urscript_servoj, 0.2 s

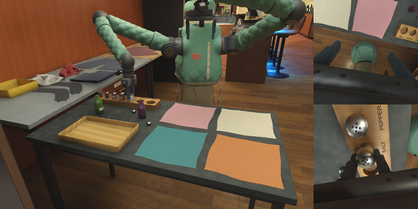R joints -21 118 7 124 -76 63 -36, 585 -476 62, 0 0 -100, -96 29 0, 38. L joints 116 20 -84 94 115 -102 61, 678 -79 403, 0 0 -100, -29 -96 0, 110. Torso joints 455. Base. Camera 1753 -198 525, -91 -9 -41, -8 100 -5
servoj([-0.3649, 2.0680, 0.1255, 2.1612, -1.3181, 1.0923, -0.6212]) # right
rq_move(167) # right
servoj([2.0196, 0.3487, -1.4620, 1.6443, 2.0135, -1.7844, 1.0714]) # left
rq_move(0) # left
set_torso([0.455])
set_base([0.000, 0.000, 0.0000])

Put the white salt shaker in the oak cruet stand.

rq_move(116) # right
